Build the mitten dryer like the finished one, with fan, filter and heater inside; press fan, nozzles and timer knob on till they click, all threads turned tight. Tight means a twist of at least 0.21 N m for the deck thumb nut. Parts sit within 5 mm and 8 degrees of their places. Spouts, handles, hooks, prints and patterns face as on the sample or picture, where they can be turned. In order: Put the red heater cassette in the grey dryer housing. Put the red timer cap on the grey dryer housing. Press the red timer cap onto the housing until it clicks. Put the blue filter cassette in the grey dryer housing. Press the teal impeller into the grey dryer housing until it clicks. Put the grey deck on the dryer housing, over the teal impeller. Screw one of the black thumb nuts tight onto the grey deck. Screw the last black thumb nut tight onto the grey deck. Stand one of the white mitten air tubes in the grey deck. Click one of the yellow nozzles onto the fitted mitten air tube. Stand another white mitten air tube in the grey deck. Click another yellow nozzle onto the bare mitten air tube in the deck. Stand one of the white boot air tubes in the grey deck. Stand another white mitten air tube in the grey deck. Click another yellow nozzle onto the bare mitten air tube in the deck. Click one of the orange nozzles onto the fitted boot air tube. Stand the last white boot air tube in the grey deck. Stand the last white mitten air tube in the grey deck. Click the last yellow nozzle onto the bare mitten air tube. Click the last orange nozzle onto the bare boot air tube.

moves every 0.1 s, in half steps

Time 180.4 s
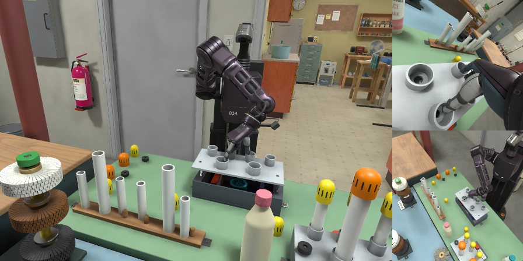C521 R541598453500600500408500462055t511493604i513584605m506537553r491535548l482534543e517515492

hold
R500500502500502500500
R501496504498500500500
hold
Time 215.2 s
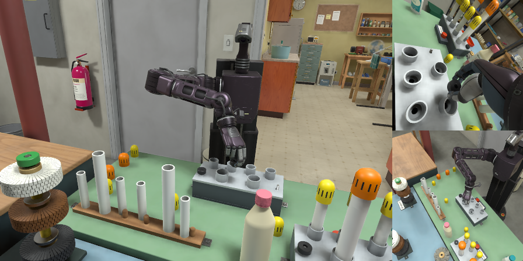C521 R540597444500600501540501408025t513519605i520556605m505557605r491535547l482535543e471542494

R619504464r500501499e604500439
R619508466e606508446
R610518468e604516455
R596526472e591520467
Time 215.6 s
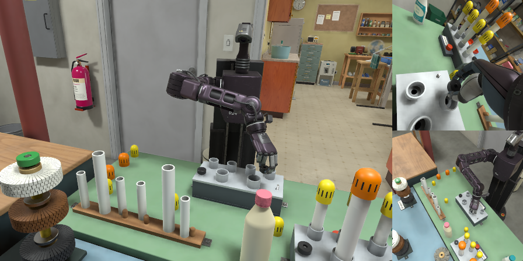C521 R563599437500600501540501408025t513519605i520556605m505557605r491536547l482535543e492543483

R565534481
R539536490
R516524496
R504510499
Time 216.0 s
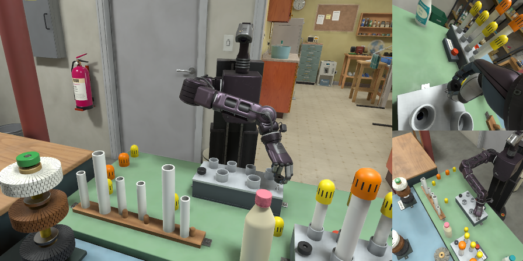C521 R573605434500600501540501408025t513519605i520556605m505557605r491536547l482535543e501547480

hold
hold
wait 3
R499498504
hold
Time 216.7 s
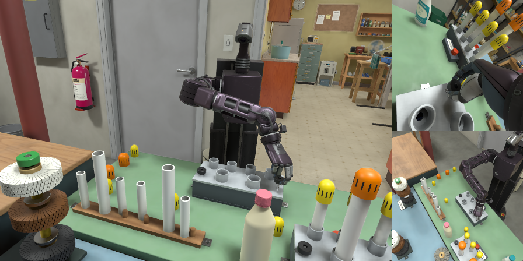C521 R573605434500600501540500408025t513519605i520556605m505557605r491536547l482535543e501548480

hold
hold
hold
R503504503496500501500
R503508505492500500500
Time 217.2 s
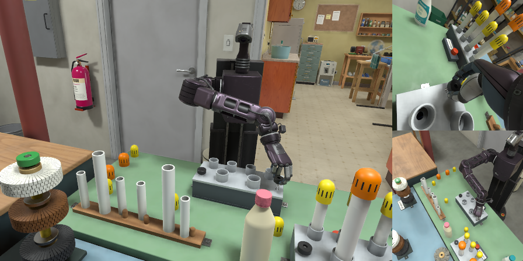C521 R572606434500600499540499408025t513519605i520556605m505557605r491536547l482535543e501548480

R503512505
R501510504
R500510502
R502512501
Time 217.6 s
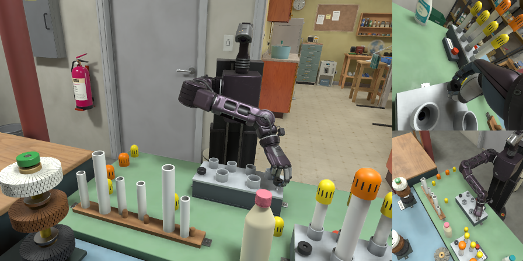C521 R572608434500600497540497408025t513519605i520556605m505557605r491536547l482535543e500549480

R502512501
R502512501
R500512502
hold
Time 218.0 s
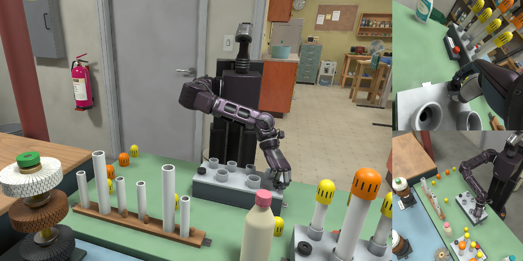C521 R573610434500600497540497408025t513519604i520556605m505557605r491536547l482535543e501551479

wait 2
Rt501508498i499495499m500496499
R500498502t500501500i500499500m500499500
R500498502502500501500t500498500i500502500m500502500
R502498500506498500500t500498500
R506504492
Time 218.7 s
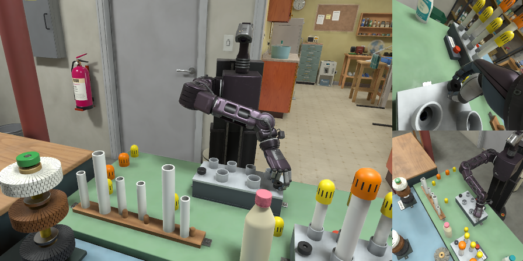C521 R573610434500600499540499408029t513517605i521558605m505559605r491536547l482535543e501551479

R514508488502500500500
R535508508
R551504530500502500500e538498495
R530502536t501505500e516488500
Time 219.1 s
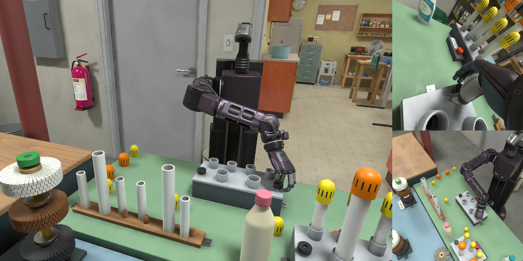C521 R578612435500600500540500408031t513515605i520558605m505560605r491536547l482535543e506552478

R487498524t500503500i500502500r500499503l500499503e481488505
R440498501500502500500m500501500
R418496477r500498506l501498505
R428500460m499495499r500499504
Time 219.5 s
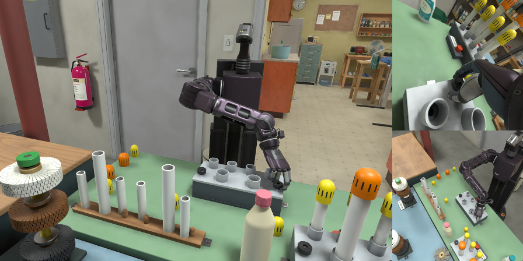C521 R571611436500600500539500408035t513518605i522565606m506566606r492534550l482534546e499551480

R458502463i498494499m499493498r500499504
R516500482500502500500m500498500l500500501
R563500503l500500501e555498488
R585500526r500500501l500500501
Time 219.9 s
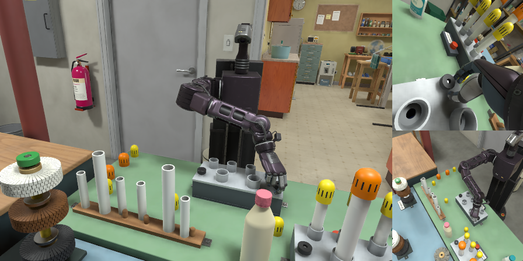C521 R570612431500600501538500408030t512518605i520560605m505560605r492533554l482533548e501552479

R574498541498502500500i500501500r500500501l500500501
R537498540t506507500l500500501
R488500526t502503500
R438500499500502500500
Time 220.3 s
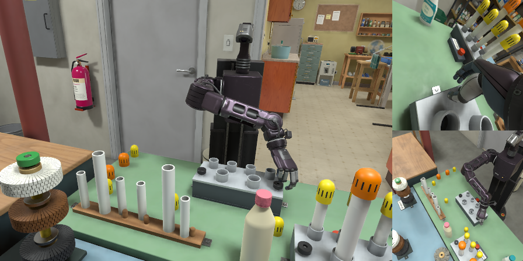C521 R578612438500600500537500407029t513518605i520561605m505560606r492533555l482533549e505551479

R416500478
R427500463e451498510
R458500465i499494500m499493498e481498505
R516498482500502500500m500499499e527502493
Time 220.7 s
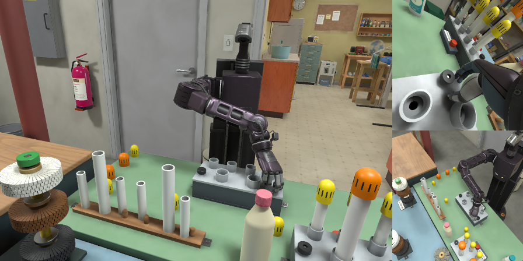C521 R565612432500600500537500407030t513519605i520561605m505560605r492533555l482533550e496551480

R564500500i500499500e557504488
R584500524r500500501e567502487
R576498539500502500500e554500493
R537498540e520494499
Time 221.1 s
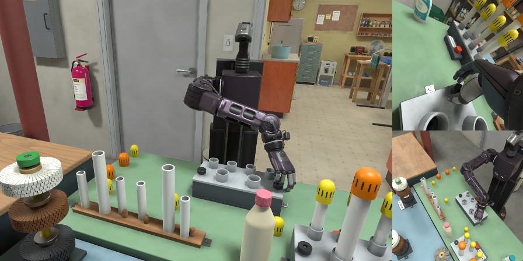C521 R578611435500600500536500407032t511516605i520560605m505560605r492533556l482533550e507551478

R488500526
R438498501
R417498480500502500500
R427502465
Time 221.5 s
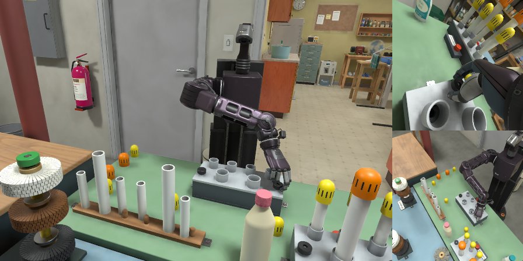C521 R571611435500600500535500406035t513518605i521565606m506565606r492533556l482533550e500550480

R458502465m499493499
R516498482500502500500i499496500m500498500
R564498500i500499500e557500488
R584500524m500501500e565494490
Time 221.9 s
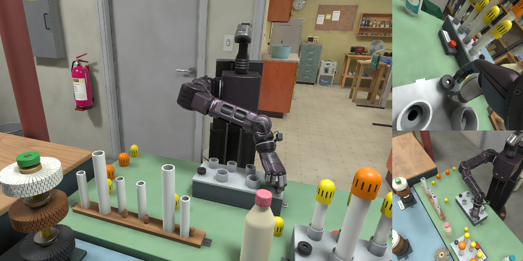C521 R570612431500600501534501406030t511518605i520560605m505559605r492533556l482533550e502551479

R576500539t501501500
R537500538t506507499
R488498526500502500500
R439498503t500501500
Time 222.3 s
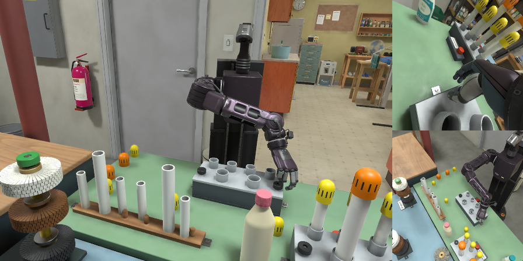C521 R578612437500600500534500406029t513519604i520560605m505560605r492533556l482533550e506550479

R417500482500502500500
R425502465
R457502468500502500500m499493499e480502503
R514498480500502500500i499496500m500498500e525500494
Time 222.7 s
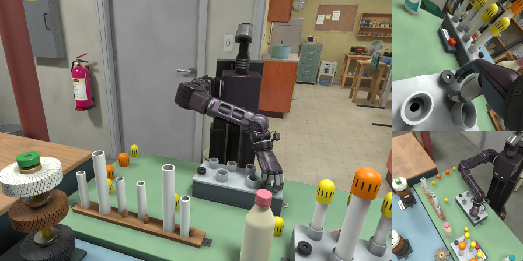C521 R565612432500600500533500405030t512519605i520561605m505560605r492533556l482533550e497551480

R564498498e555498490
R586500522m500501500
R577498536498502500500
R538498538t507507500
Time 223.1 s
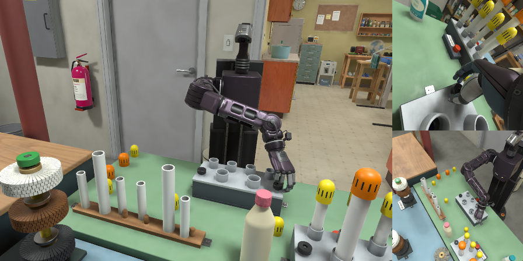C521 R578611435500600500532500405032t510516605i520560606m505560605r492533556l482533550e508550478

R488500526500502500500t503503500
R439500505t501501500
R417498484e433496511
R426500467500502500500e445494512
